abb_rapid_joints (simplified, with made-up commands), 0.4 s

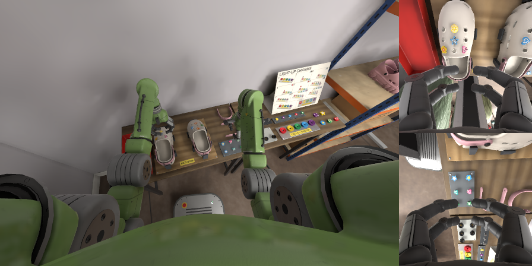R joints 6 -29 82 58 123 144 107, 455 -233 169, 0 0 -100, 98 18 0, 21, tips 18 -19 130, 18 18 131, -18 18 131, -18 -18 131. L joints -4 -12 93 21 64 -149 166, 477 158 192, -19 -4 -98, 18 -98 0, 22, tips 18 19 131, 18 -19 131, -18 -19 131, -18 19 131. Torso joints 789. Base. Head -5 60. Camera 101 0 809, 50 -5 -87, -9 -100 0
T_ROB_R: MoveAbsJ [6.1,-28.7,81.9,57.8,123.3,143.9,106.7], v10, fine, tool0;
T_ROB_R: g_MoveTo 21.3;
T_ROB_R: Set_thumb [18.4,-18.8,130.4];
T_ROB_R: Set_index [18.4,18.5,130.8];
T_ROB_R: Set_middle [-18.4,18.5,130.8];
T_ROB_R: Set_ring [-18.4,-18.5,130.8];
T_ROB_L: MoveAbsJ [-4.4,-11.7,93.2,20.8,63.5,-148.5,166.3], v10, fine, tool0;
T_ROB_L: g_MoveTo 22.1;
T_ROB_L: Set_thumb [18.4,19.3,131.0];
T_ROB_L: Set_index [18.4,-18.8,130.5];
T_ROB_L: Set_middle [-18.4,-18.8,130.5];
T_ROB_L: Set_ring [-18.4,18.8,130.5];
Set_torso [789.1];
Set_base [0.0,0.0,0.0];
Set_head [-4.9,60.0];

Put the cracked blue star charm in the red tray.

T_ROB_R: MoveAbsJ [6.6,-28.9,81.9,58.0,123.6,143.8,106.3], v150, fine, tool0;
T_ROB_R: g_MoveTo 21.7;
T_ROB_R: Set_thumb [18.4,-18.9,130.4];
T_ROB_R: Set_index [18.4,18.8,130.9];
T_ROB_R: Set_middle [-18.4,18.8,130.9];
T_ROB_R: Set_ring [-18.4,-18.7,130.9];
T_ROB_L: MoveAbsJ [-4.9,-12.0,93.6,20.8,63.4,-148.5,166.7], v150, fine, tool0;
T_ROB_L: g_MoveTo 22.6;
T_ROB_L: Set_index [18.4,-19.7,130.7];
T_ROB_L: Set_middle [-18.4,-19.7,130.7];
T_ROB_L: Set_ring [-18.4,19.7,130.7];
Set_base [14.3,36.4,0.5];
Set_head [-4.8,59.9];
